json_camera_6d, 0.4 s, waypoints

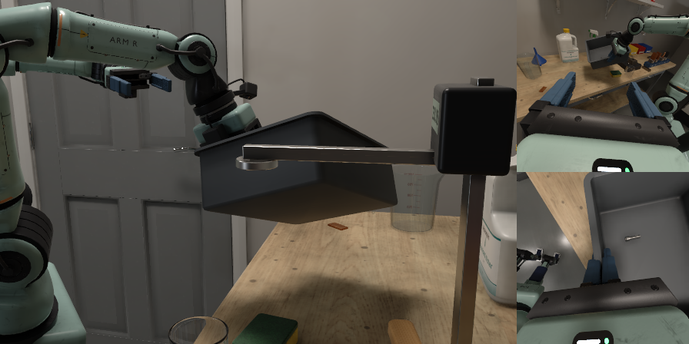R -9 15 832, 43 87 26, 80 -23 -55, 7. L -254 -196 1143, 66 33 -68, -75 18 -64, 94. Camera 401, -1 -98 -21
{"right": {"position": [-0.009, 0.015, 0.832], "rotation": [0.412, -0.440, 0.798, 0.805, -0.234, -0.545], "gripper": 0.007}, "left": {"position": [-0.254, -0.196, 1.143], "rotation": [0.089, -0.926, -0.367, -0.749, 0.181, -0.638], "gripper": 0.094}}

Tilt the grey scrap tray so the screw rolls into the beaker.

{"right": {"position": [-0.088, 0.009, 0.752], "rotation": [0.650, -0.238, 0.722, 0.641, -0.339, -0.688], "gripper": 0.000}, "left": {"position": [-0.254, -0.196, 1.143], "rotation": [0.089, -0.926, -0.367, -0.748, 0.182, -0.638], "gripper": 0.094}}
